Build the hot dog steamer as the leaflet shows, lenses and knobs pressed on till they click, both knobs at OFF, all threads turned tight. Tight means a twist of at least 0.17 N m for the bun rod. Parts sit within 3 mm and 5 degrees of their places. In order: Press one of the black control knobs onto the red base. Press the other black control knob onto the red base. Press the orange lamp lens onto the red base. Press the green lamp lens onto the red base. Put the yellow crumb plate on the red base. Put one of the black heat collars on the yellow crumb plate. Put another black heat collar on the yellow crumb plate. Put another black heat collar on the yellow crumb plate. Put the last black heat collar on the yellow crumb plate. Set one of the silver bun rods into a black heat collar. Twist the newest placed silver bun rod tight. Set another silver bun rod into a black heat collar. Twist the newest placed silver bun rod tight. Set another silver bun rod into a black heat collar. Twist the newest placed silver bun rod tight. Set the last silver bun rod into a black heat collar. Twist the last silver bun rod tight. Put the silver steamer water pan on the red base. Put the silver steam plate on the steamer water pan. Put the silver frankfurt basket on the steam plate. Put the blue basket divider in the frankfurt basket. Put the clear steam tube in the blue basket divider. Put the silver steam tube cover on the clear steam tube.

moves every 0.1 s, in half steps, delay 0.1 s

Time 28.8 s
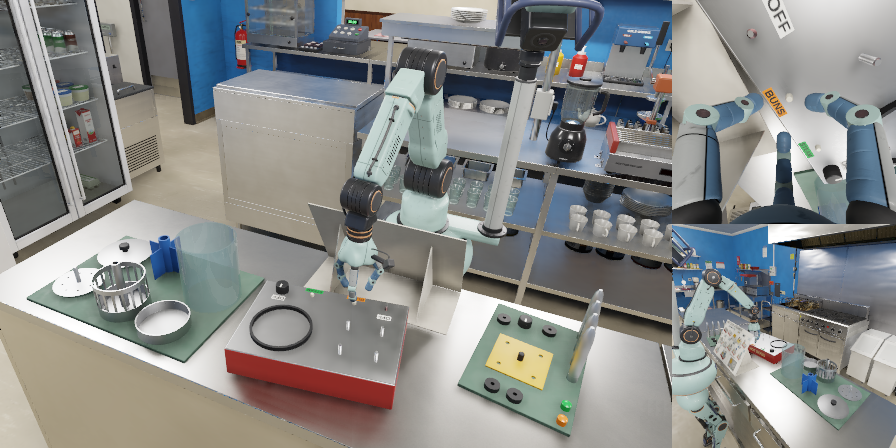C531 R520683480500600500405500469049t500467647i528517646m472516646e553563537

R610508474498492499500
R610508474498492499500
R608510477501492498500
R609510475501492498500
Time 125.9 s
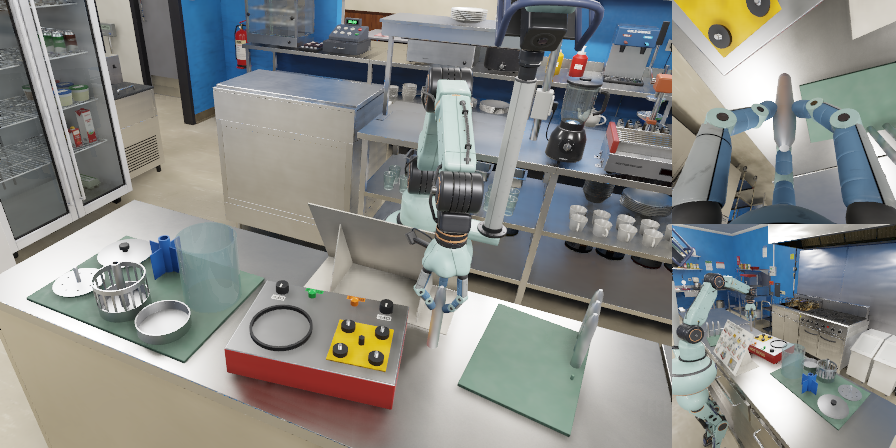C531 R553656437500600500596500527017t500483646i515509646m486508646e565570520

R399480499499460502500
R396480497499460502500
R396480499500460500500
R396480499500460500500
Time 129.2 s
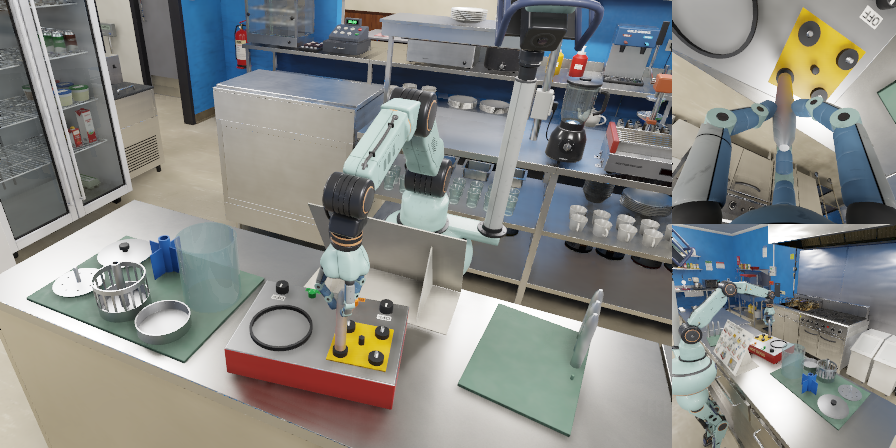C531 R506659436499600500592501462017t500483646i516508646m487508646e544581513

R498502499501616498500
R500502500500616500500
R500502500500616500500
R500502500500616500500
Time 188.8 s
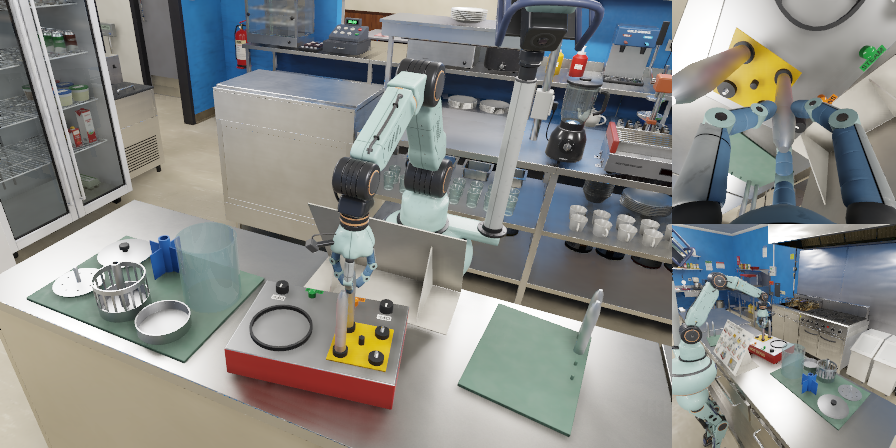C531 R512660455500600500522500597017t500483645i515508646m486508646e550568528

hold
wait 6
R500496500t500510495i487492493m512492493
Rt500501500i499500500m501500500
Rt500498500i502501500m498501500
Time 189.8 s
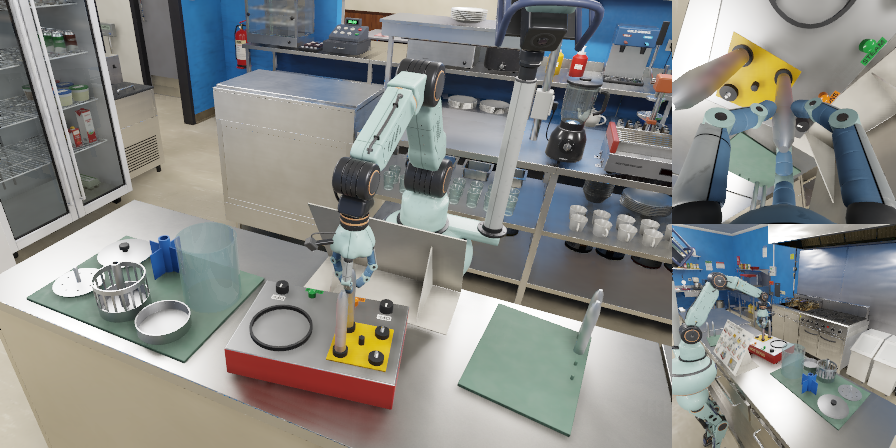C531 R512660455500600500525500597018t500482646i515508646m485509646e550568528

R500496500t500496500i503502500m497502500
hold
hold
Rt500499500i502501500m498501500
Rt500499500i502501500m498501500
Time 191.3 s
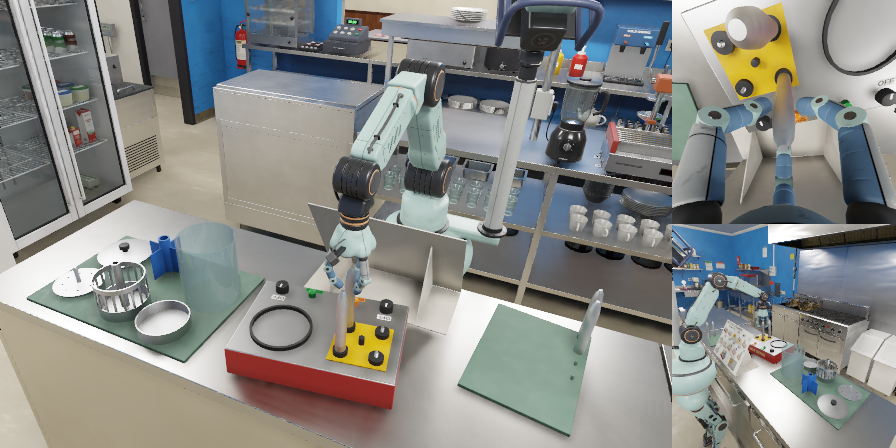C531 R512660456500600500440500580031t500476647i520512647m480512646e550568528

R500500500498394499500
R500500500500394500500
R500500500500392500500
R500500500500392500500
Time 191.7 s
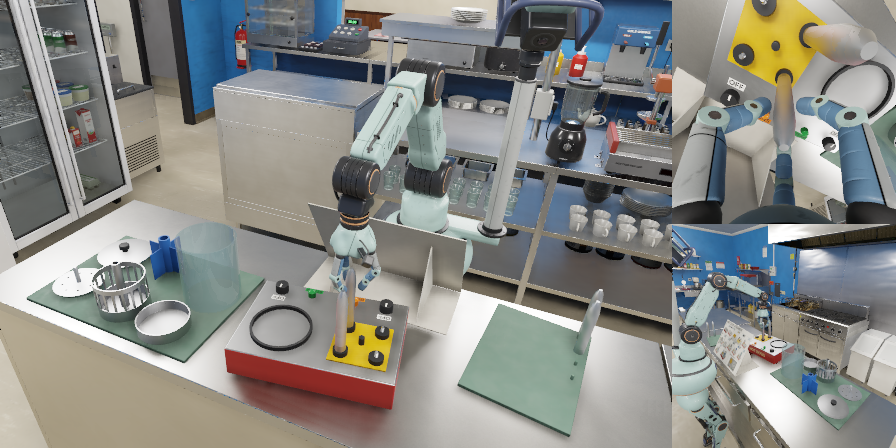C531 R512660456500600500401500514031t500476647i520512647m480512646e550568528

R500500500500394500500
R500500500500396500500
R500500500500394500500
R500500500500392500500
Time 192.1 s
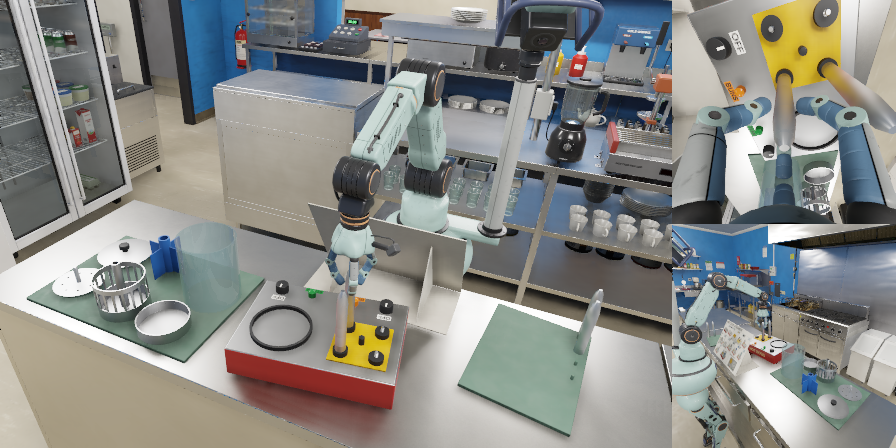C531 R512660455500600500421500439031t500476647i520512647m480512646e550568528

R500500500500392500500
R500500500500396500500
R500500500500404500500
R500500500500412500500
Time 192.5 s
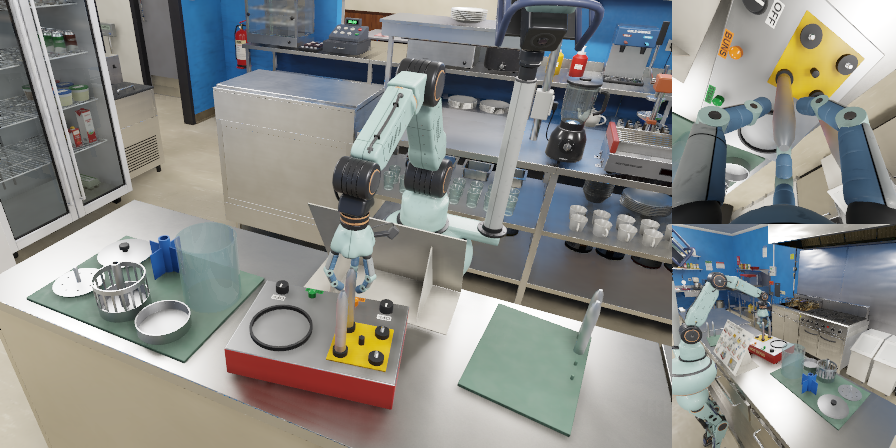C531 R512660455500600500488500401031t500476647i520512647m480512646e550568528

R500500500500440500500
R500500500500472500500
hold
hold
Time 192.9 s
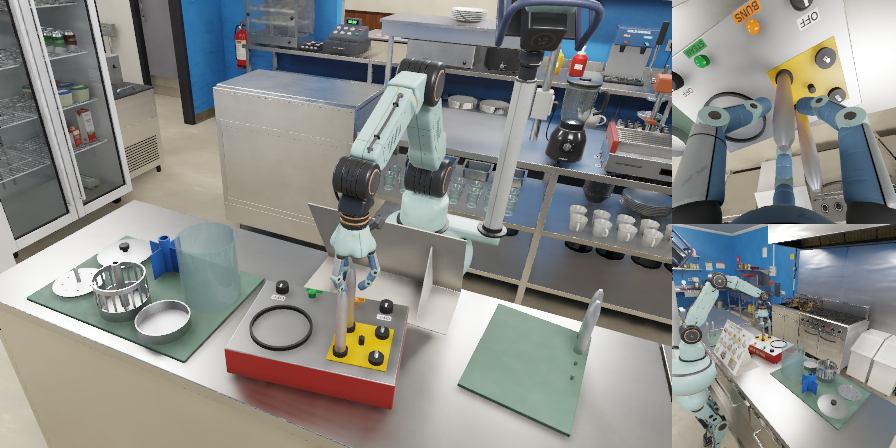C531 R512660455500600500533500406031t500476647i520512647m480512646e550568528

R500500500500500500500
hold
Rt500506500i496498500m504498500
hold
Rt500506500i496498500m504498500
Rt500506500i496497500m504498500
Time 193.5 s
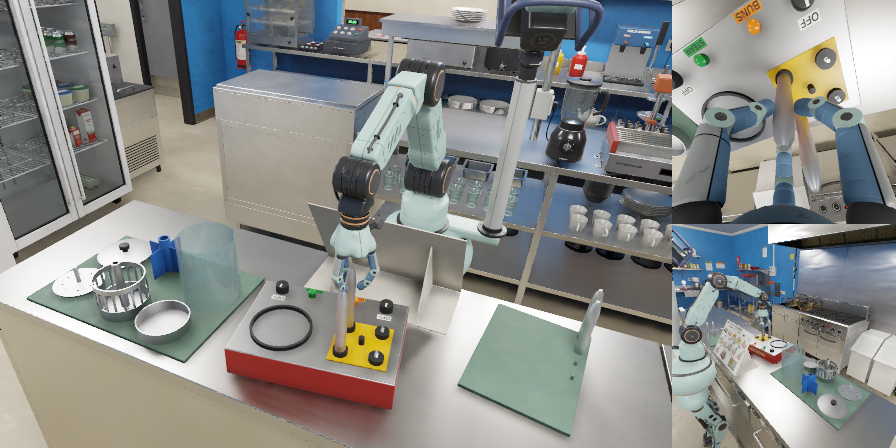C531 R512660455500600500533500406023t500481647i517510647m483510646e550568528

Rt500501499i496497500m504498500
Rt500507497i493496497m507496497
Rt500519490i478488486m521487486
Rt500529482i467481473m532481474
R500498500500516500500t500531479i465480469m535480470
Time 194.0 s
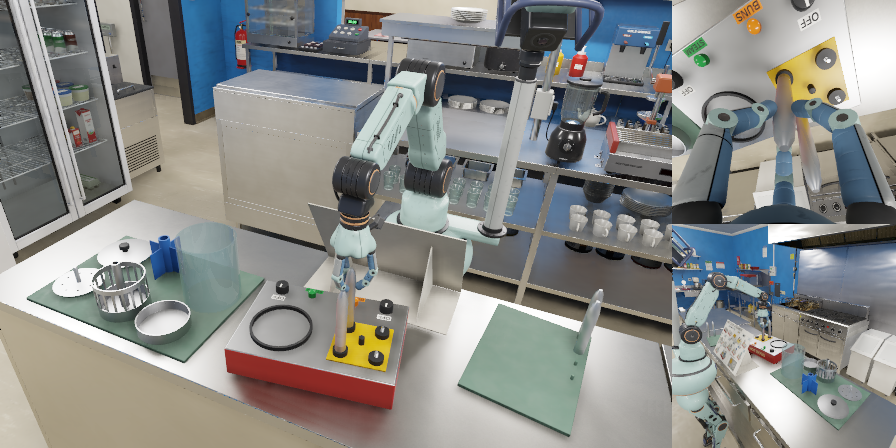C531 R512660456500600500533500406018t500484647i515509646m485509646e550568528

R501498498500542500500t500530480
R501498498500568500500i466480470m534480471
R501498498500586500500
R499498497500594500500
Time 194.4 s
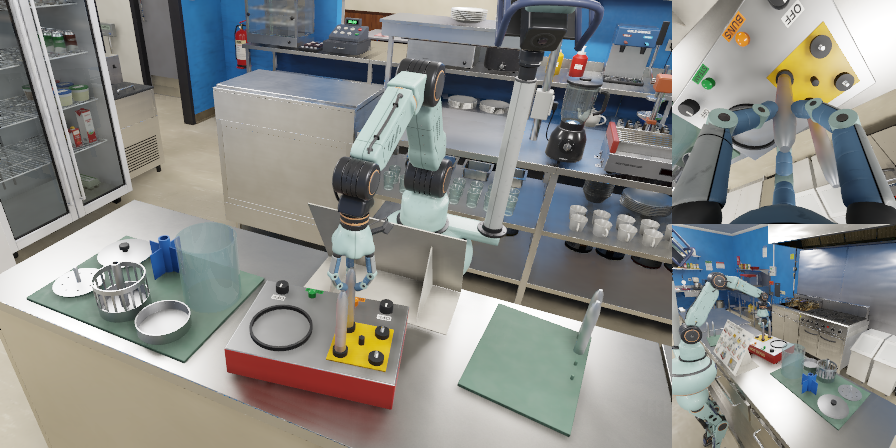C531 R512660456500600500497500400017t500484646i514509646m485509646e550568528

R498498499500598500500
R498498499500600500500
R498498499500600500500
R498498499500600500500
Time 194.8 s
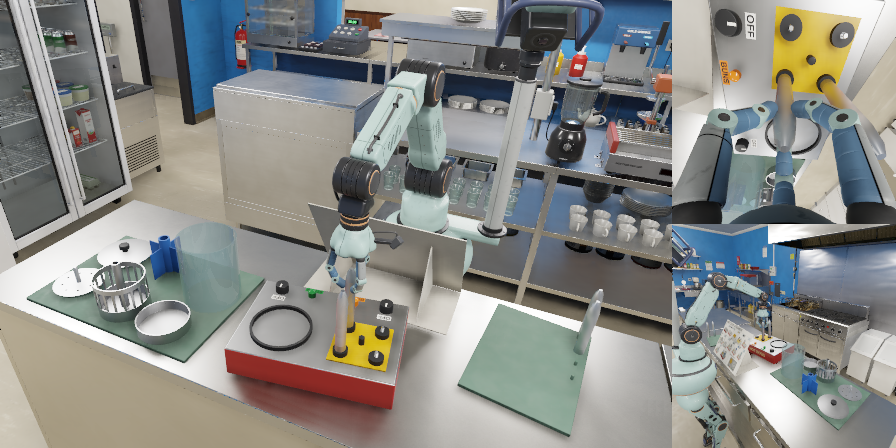C531 R512660456500600500432500427017t500484646i514508646m485509646e550568528

R498498499500598500500
R498498499500596500500
R498498499500596500500
R498498499500594500500
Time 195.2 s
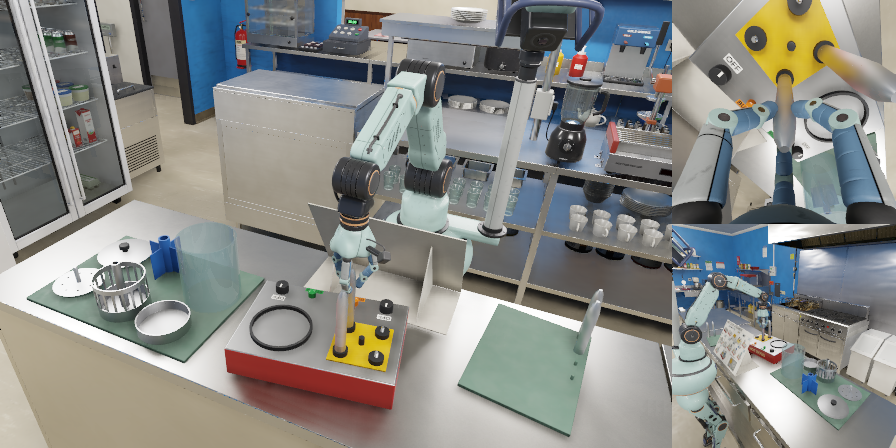C531 R512660455501600500400501491017t500484646i514508646m485509646e550568528

R498498499500582500500
R497498501502568501500
R499498502502558501500
R500500500499552502500
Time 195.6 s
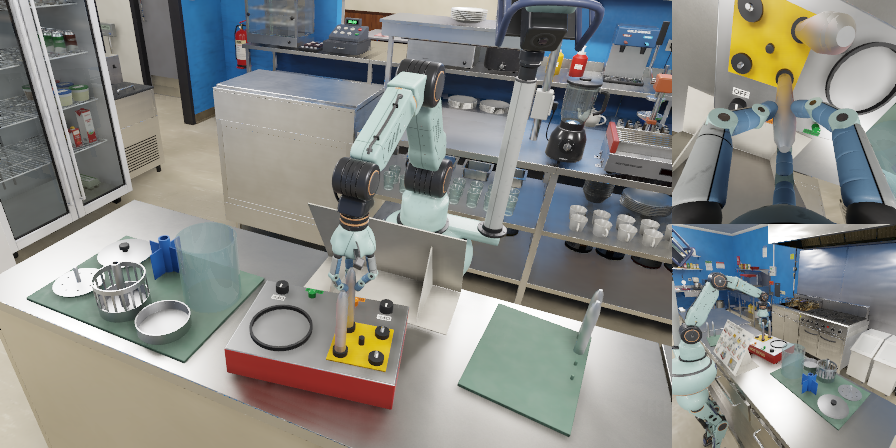C531 R512660455500600500412500547017t500484646i515508646m486509646e549568528

R497500501499546502500
R497498501500540500500t500529481i464483470m531477471
R497498498500532500500m529476472
R497498498500528500500i462485470
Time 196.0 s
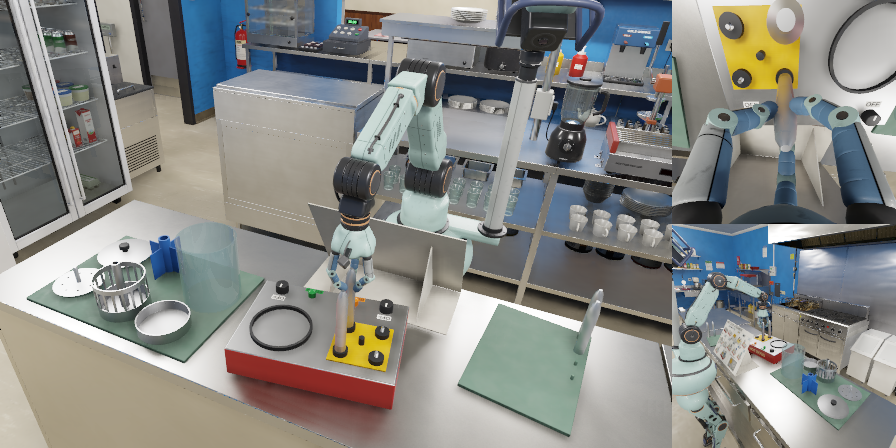C531 R512660456500600500431500572017t500485646i517505646m489511645e550568528

R497498501500524500500
R496498499500516500500i461486470m528475473
hold
Ri461487470m528474473
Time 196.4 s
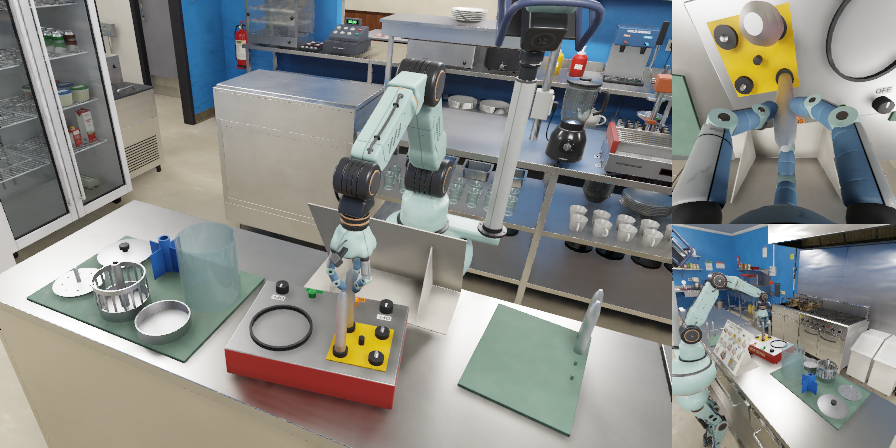C531 R512660455500600500442500582017t500485646i517505646m489511645e550568528

hold
Rt501529481m527473472
R497498501500504500500
R497498501500510500500t501529481i460488469
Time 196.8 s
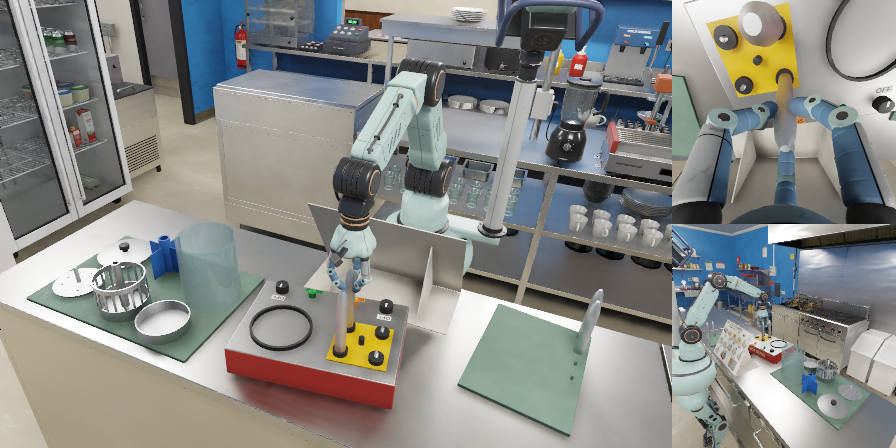C531 R512660455500600500442500582017t500484646i517505646m488511645e550568528

R497498501502514501500
R497498501502516501500t501529481i460489469m527472472
R497498501500516500500
R497498501500514500500
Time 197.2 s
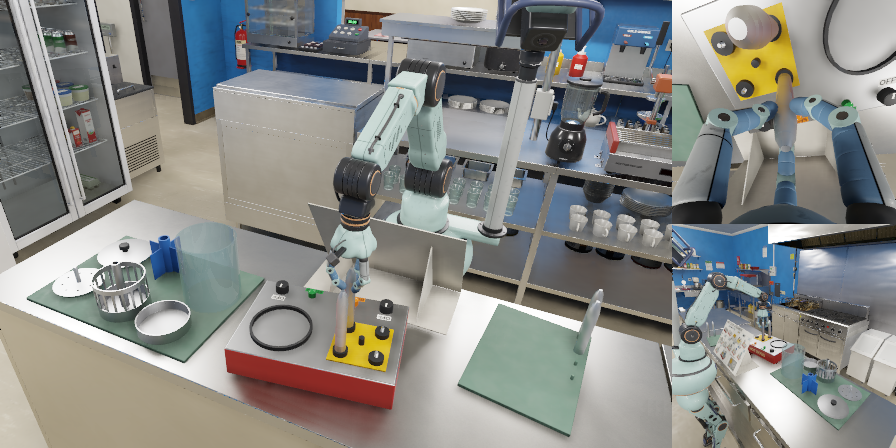C531 R512660455500600500451500587017t500485646i517506646m488511645e550568528

R497498501500512500500t501529481i459489469m526471472
R497498501500512500500
R497498501500510500500
R497498501500508500500t501529481i459490469m525470472
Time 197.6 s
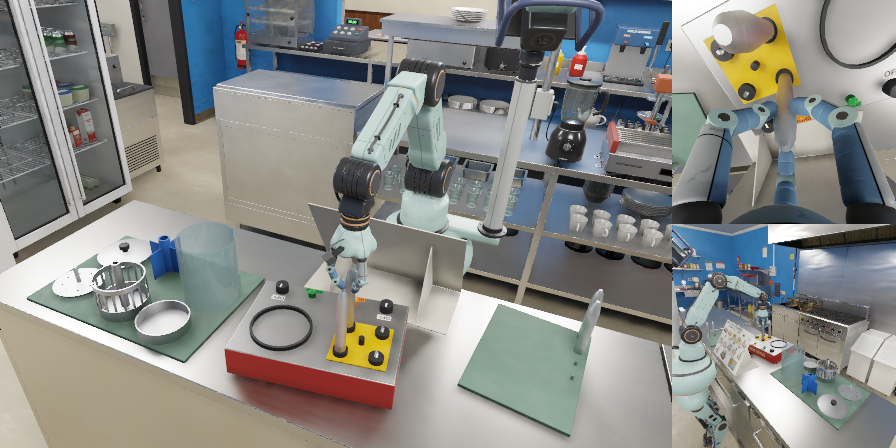C531 R512660455500600500458500591017t500484646i517506646m488511645e550568528

Rt501529481i458491469
Rt501529481m525469472
Rt502529481
Rt502529481
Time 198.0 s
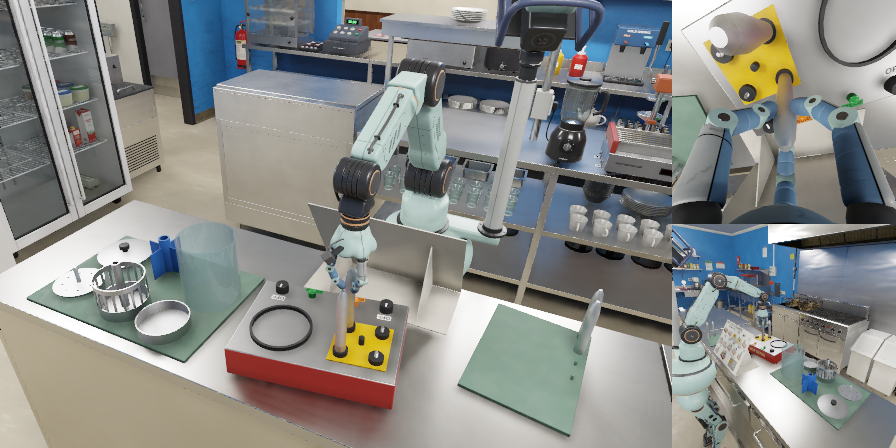C531 R512660455500600500460500592017t500484646i516506646m488510645e550568528

Rt502529481i458491468
Rt501516492i475494486m515482488
Rt500499500i499500500m501500500
Rt500498500i502501500m498501500
R497498501t500496500i503502500m497501500
Rt500491500i507506500m491503500
Rt500490499i506507500m489503500
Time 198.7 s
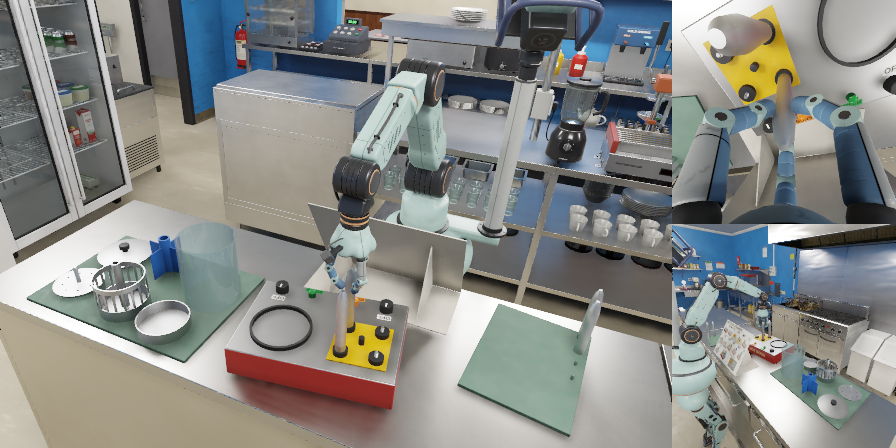C531 R511660455500600500460500592023t500481647i519507646m485512646e550568528

Rt500493500m492502500
Rt500498500m497500500
hold
hold
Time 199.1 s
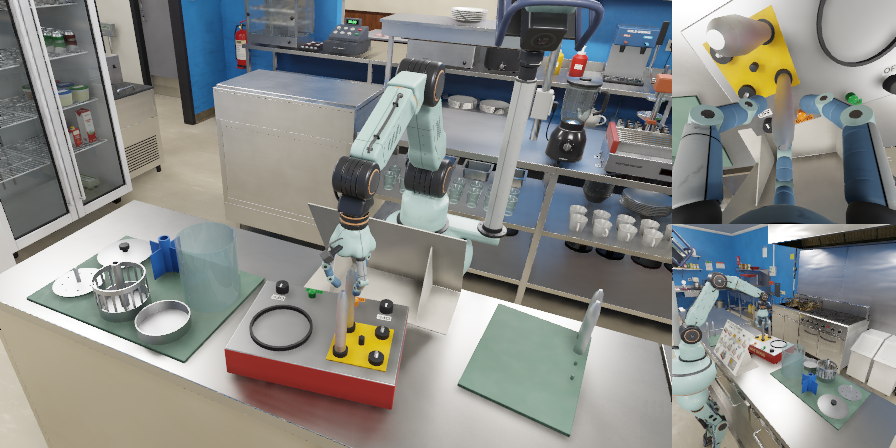C531 R511660455500600500461500592040t500472646i524513646m476514646e550568528

R500490500
R500474500
R500456500
R500442500
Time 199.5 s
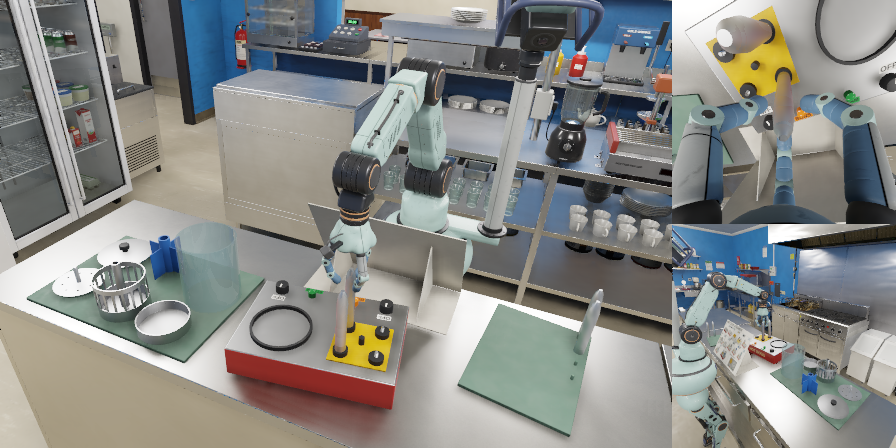C531 R511656455500600500461500592040t500472646i525513646m476514646e550567529

R507440500
R517452500500498500500
R540466501500492500500
R568474503500486500500
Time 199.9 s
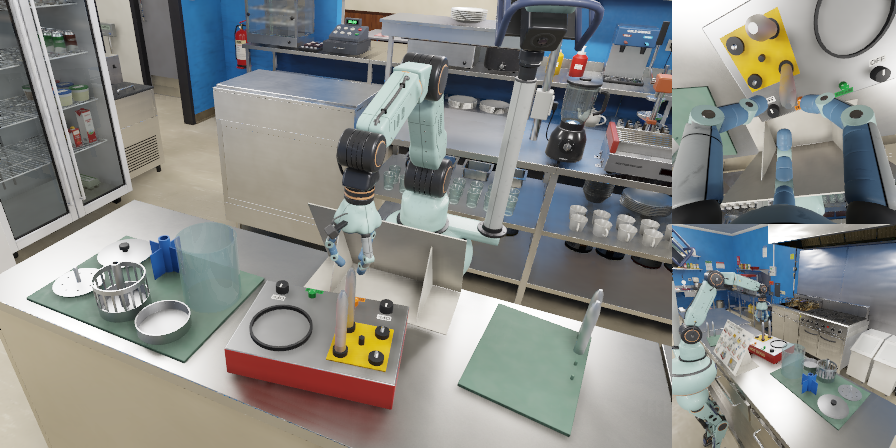C531 R514645455500600500459500591040t500472646i525513646m476514646e552565532

R591486504500482500500
R604500503501480498500
R607510503501480498500
R607516503501480498500
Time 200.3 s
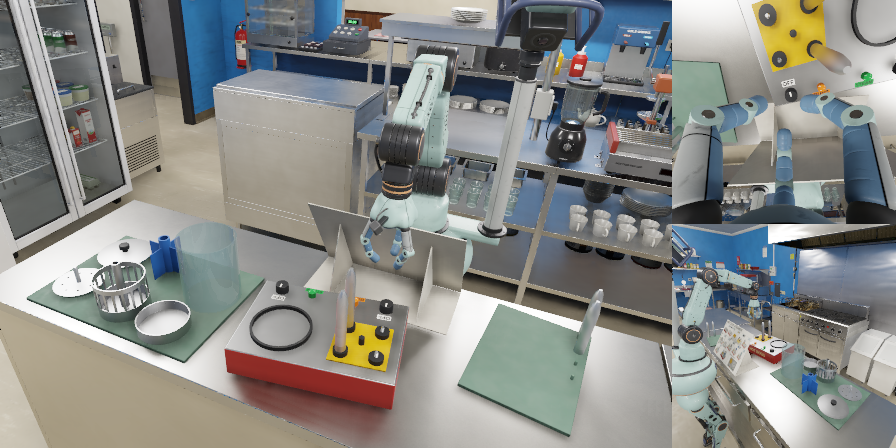C531 R534643456500600500447500585040t500472646i525513646m476514646e560561537

R609518504500478500500
R606518505500478500500
R607518503501480498500
R608520501499480497500
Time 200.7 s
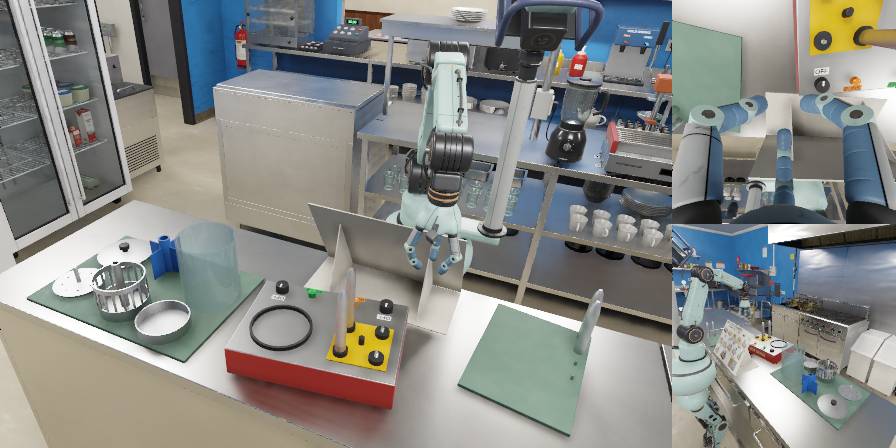C531 R557647457499600500434499575040t500472646i525513646m476514646e566559540

R607522503499480497500
R606520505501480498500
R607520503501478498500
R608520501498478499500
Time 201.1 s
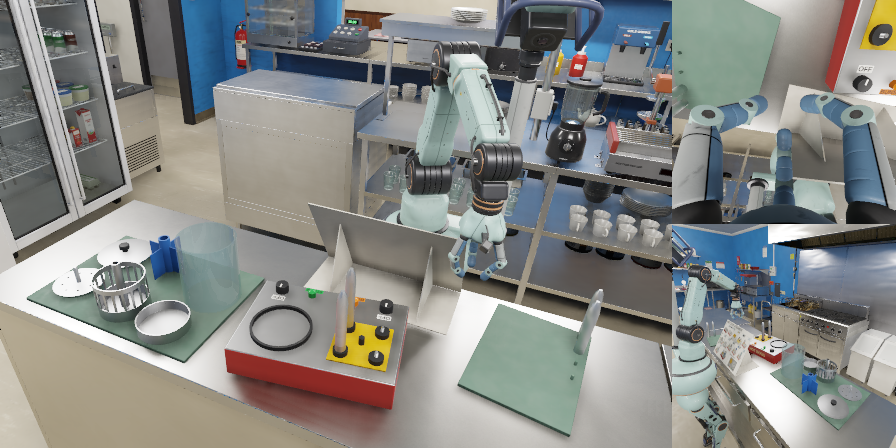C531 R581651458499600500424499565040t500472646i525513646m476514646e572559540

R607522503498480499500
R604522503501480498500
R605520502501480498500
R605520502499480497500
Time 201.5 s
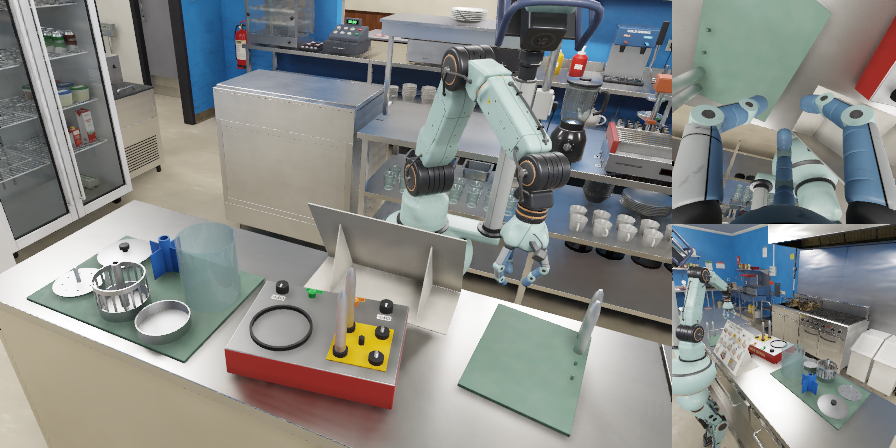C531 R604656459499600500414499552040t500472646i525513646m476514646e579560536

R609522504499480497500
R607520503501480498500
R607522503500478500500
R607522503498478499500
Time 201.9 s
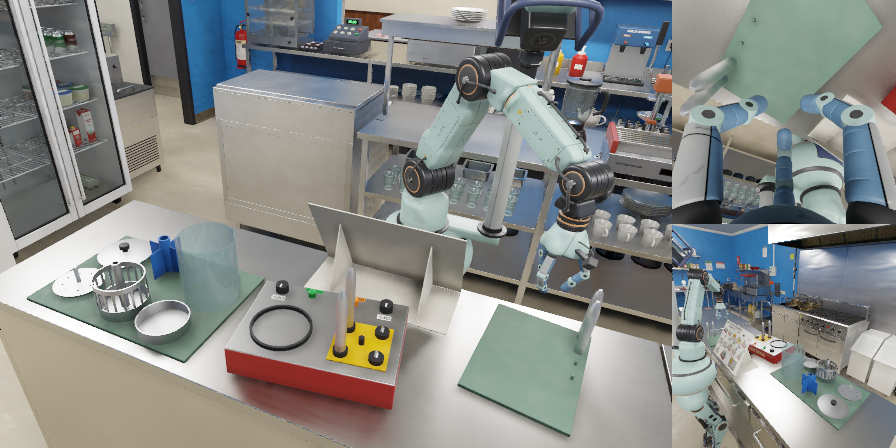C531 R627660459499600500408499538040t500472646i525513646m476514646e588564531

R604520503499480497500
R597518503501482498500
R583516503501484498500
R558512501499488497500
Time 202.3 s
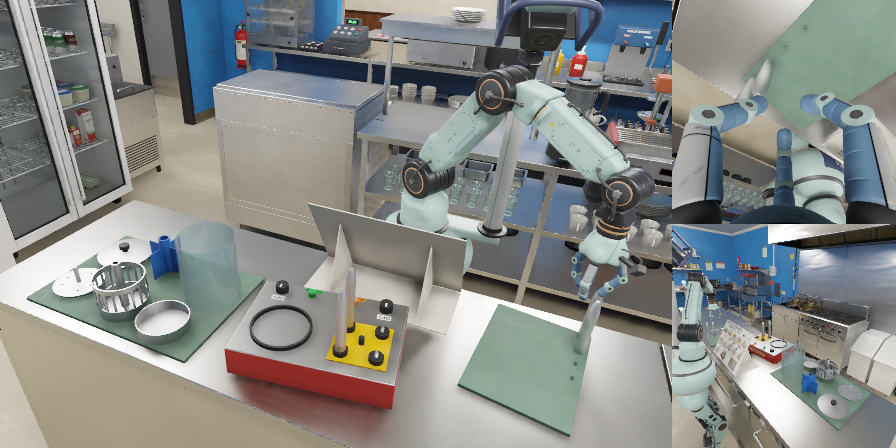C531 R649664460499600501403499524040t500472646i525513646m476514646e600570526

R533506501498492499500
R512502501
hold
hold
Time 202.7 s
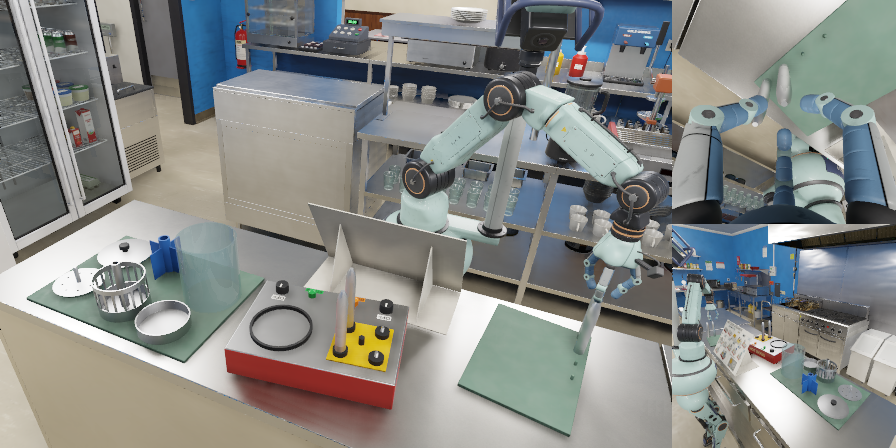C531 R655666460500600500402500519040t500472646i525513646m476514646e604573524

hold
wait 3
R500514500
R501530498
R501540498
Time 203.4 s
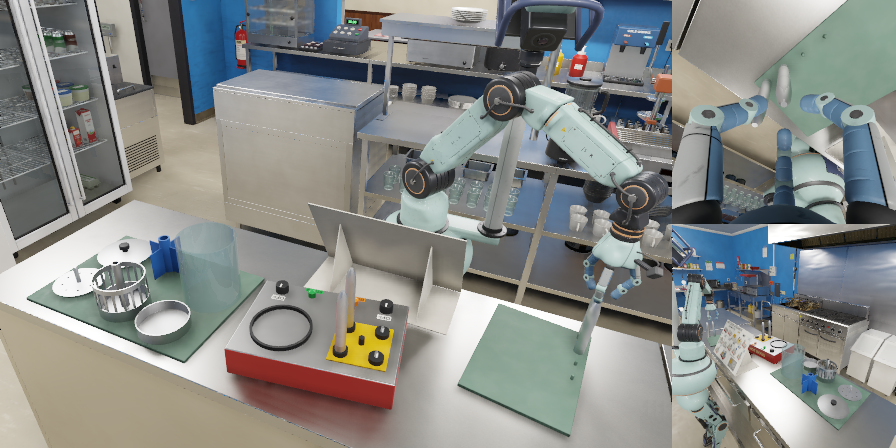C531 R655667460500600500402500519040t500472646i525513646m476514646e604573524

R500546500
R500548500
R501544498
R500538500
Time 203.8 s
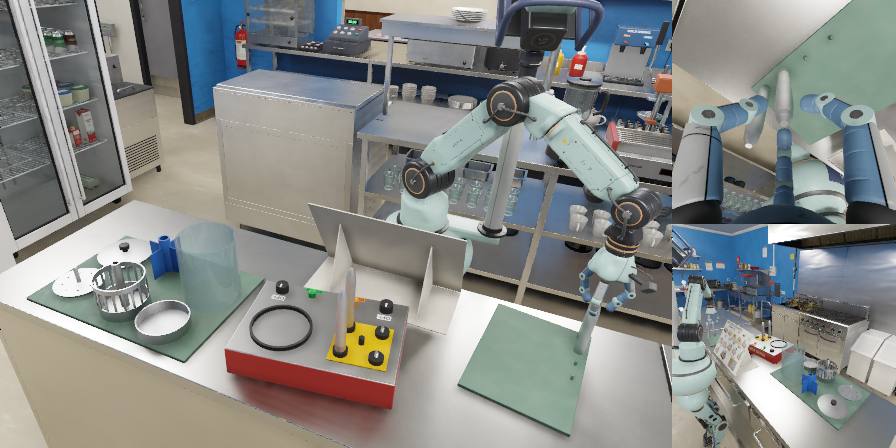C531 R655676460500600500402500519040t500472646i525513646m476514646e606576522

R500528500
R500514500
hold
hold
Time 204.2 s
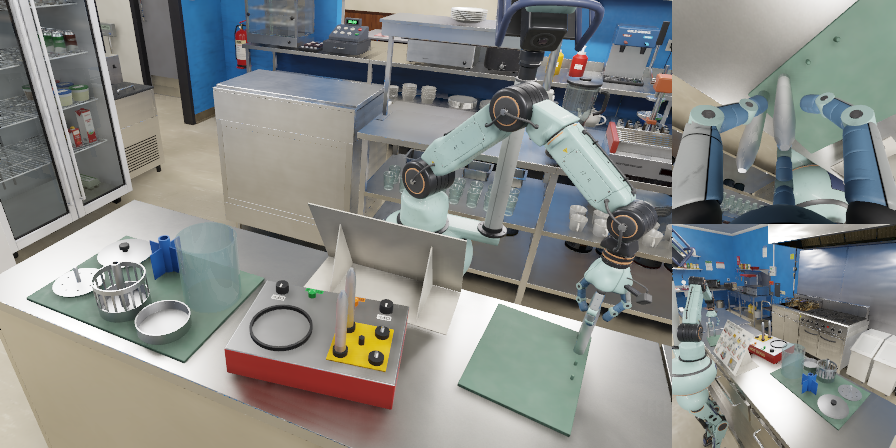C531 R655682460500600500402500519040t500472646i525513646m476514646e607578520

hold
Rt500504500i496499500m503498500
hold
Rt500504500i496498500
Rt500504500i496498500m503498500
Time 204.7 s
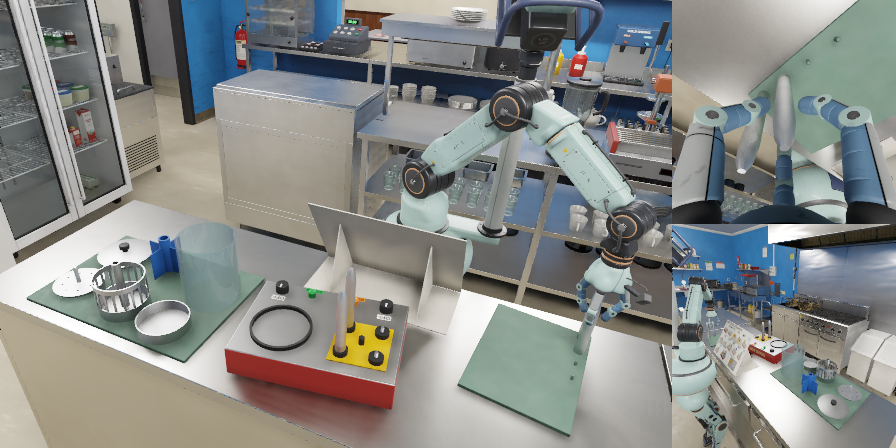C531 R655682460500600500402500519034t500476646i522513646m479513646e607578520

Rt500504500i496498500
Rt500504500i496498500m503498500
Rt500504500i496498500m503498500
Rt500504500i496498500m503498500
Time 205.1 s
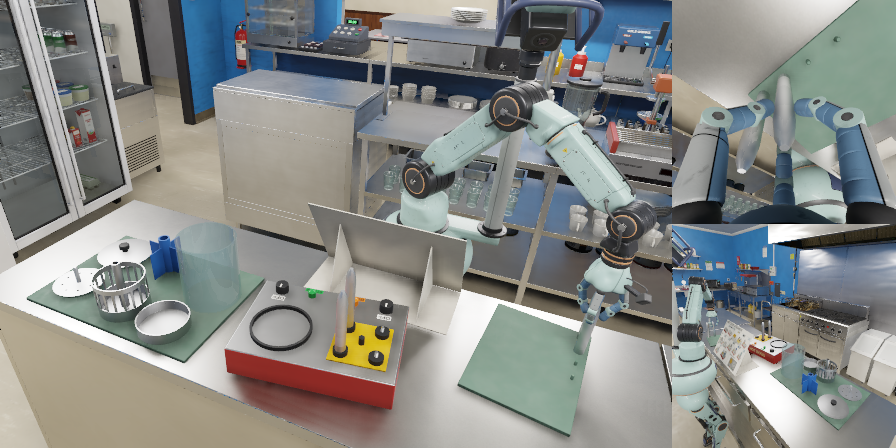C531 R655682460500600500402500519025t500480646i517510646m481511646e607578520

Rt500504500i496497500m503498500
Rt500501500i499499500m500499500
Rt500508496i490494494m510494495
Rt500516491i481488487m520489488
Rt500521488i475485482m526486483
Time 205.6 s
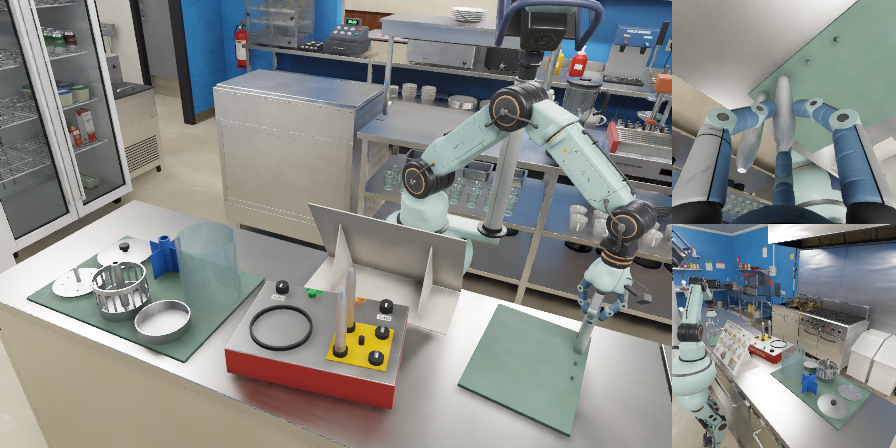C531 R655682460500600500402500519020t500483647i515509647m483509646e607577520

Rm525486484
R500490500t500519490m524486484
R500472500i476486484
R497460501
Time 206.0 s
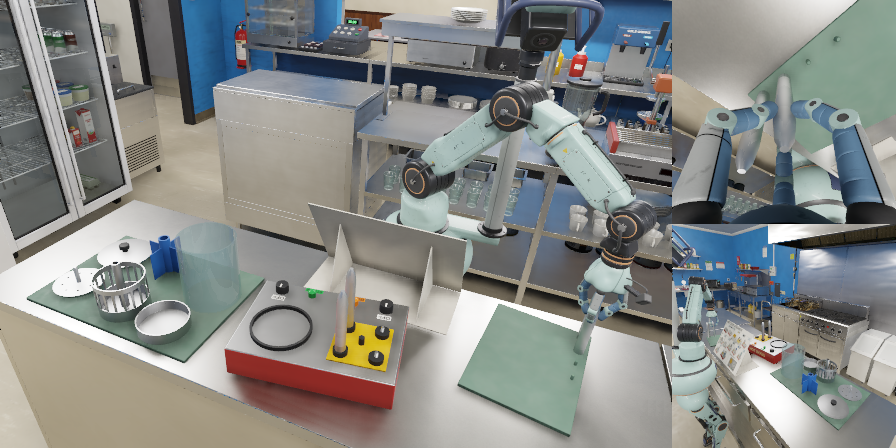C531 R655682460500600500402500519018t500484646i514508646m484509646e607577520

R494458498500496500500
R479466495500480500500
R458474491500458500500
R433478485500436500500
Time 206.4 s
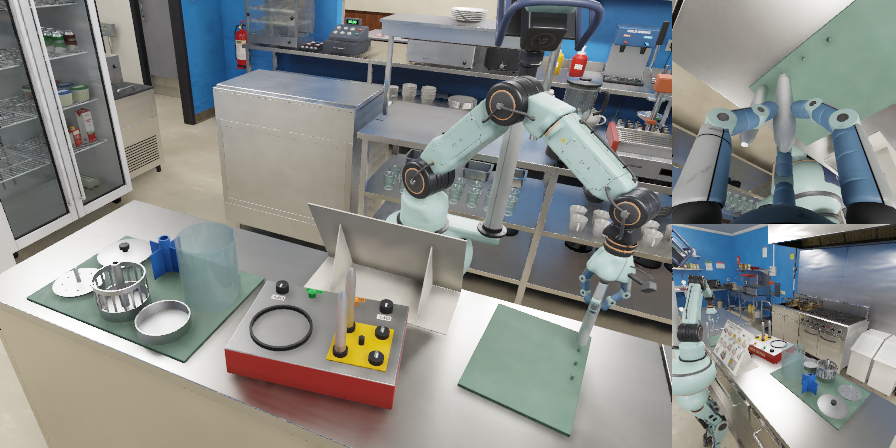C531 R654674460500600500401500513018t500484646i514508646m484509645e605574522

R411478481500418500500
R401478478502406501500
R399478477502402501500
R401478478500400500500
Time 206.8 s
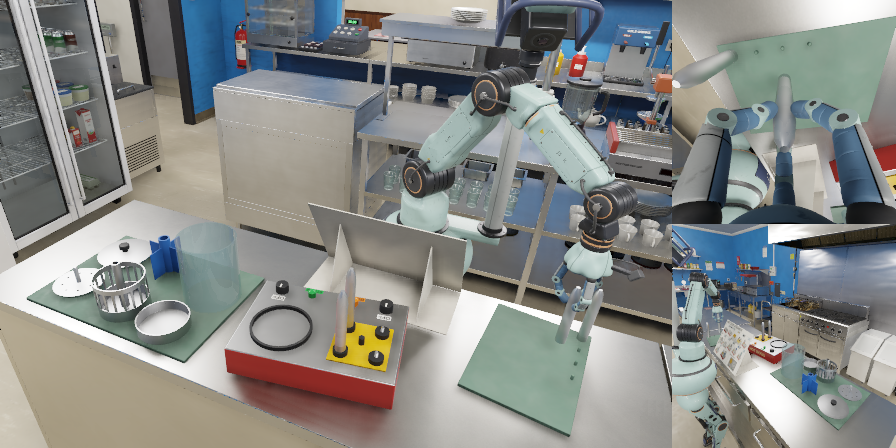C531 R636669456500600500410500457018t500484646i514508646m484509645e595570524

R401480478500400500500
R399478477500400500500
R401480478499402502500
R401480478499402502500
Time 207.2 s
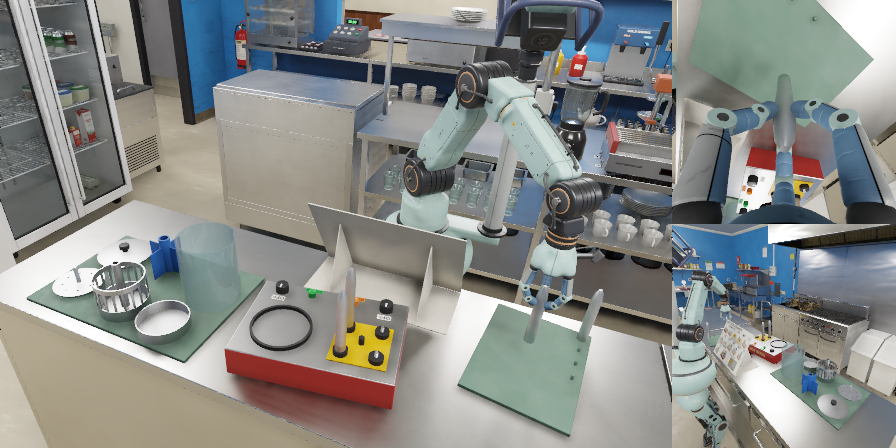C531 R614665451501600500462500408018t500484646i514508646m484509645e586567525

R401480478501404503500
R401478478502402501500
R401480478500402500500
R399480477499400502500
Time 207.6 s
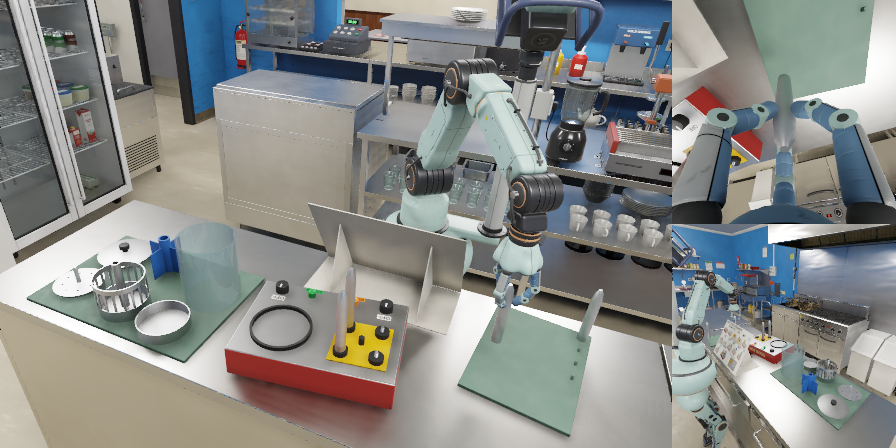C531 R593661446500600500532500405017t500484646i514508646m484509645e578566526

R403480479499402502500i475487484
R401478478500400500500
R399480477500400500500
R399480477499400502500
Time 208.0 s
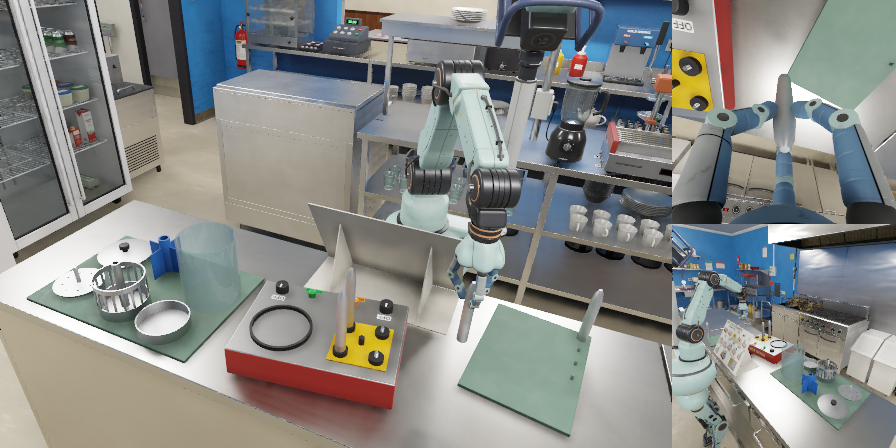C531 R571656441501600500587500452017t500484646i514509646m484509646e570567524

R401480478499402502500
R401480478499402502500
R401480478499402502500
R405480479499406502500
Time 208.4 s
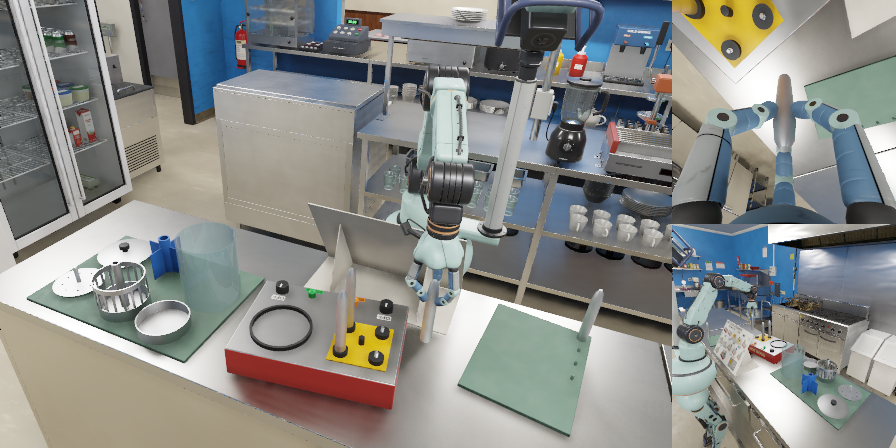C531 R549652436501600500597499523017t500484646i514509646m484509646e563570520

R407482480499408502500
R424486484500424500500
R446488487500446500500
R471492492499468502500
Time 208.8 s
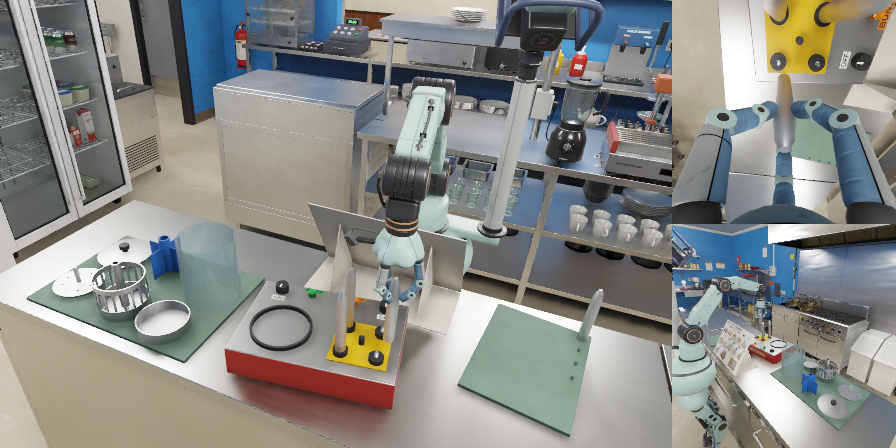C531 R530648432501600500564499577017t500484646i514509646m484509646e554576515

R489496498499486502500
hold
hold
R500514500
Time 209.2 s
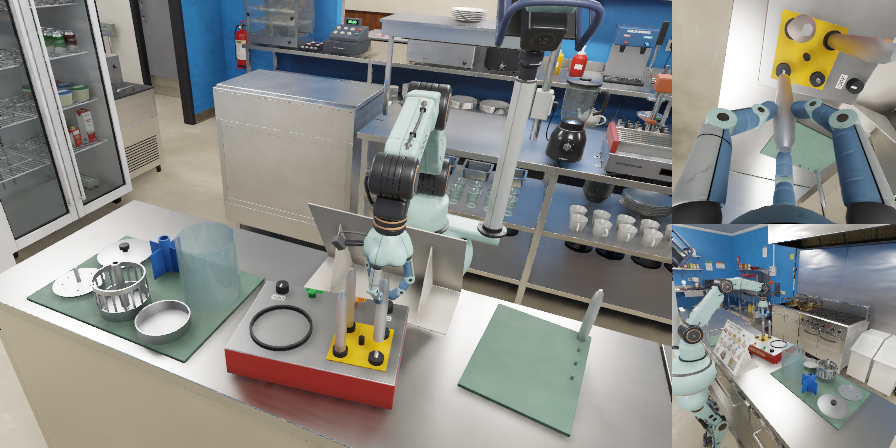C531 R526647431500600500551500586017t500484646i514509646m484509646e553577514

R500530500
R500540500
R499538497
R500530500
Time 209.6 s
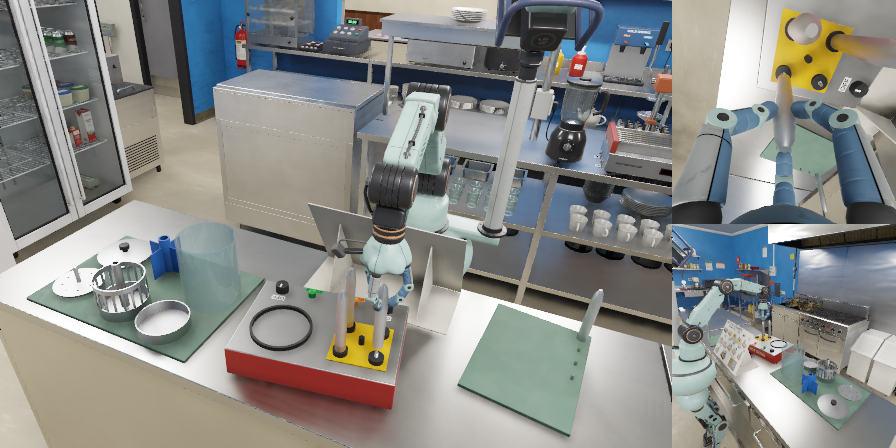C531 R526653431500600500551500586017t500484646i514509646m484509646e553578513

R500520500
R500516500
R500514500
R500508500
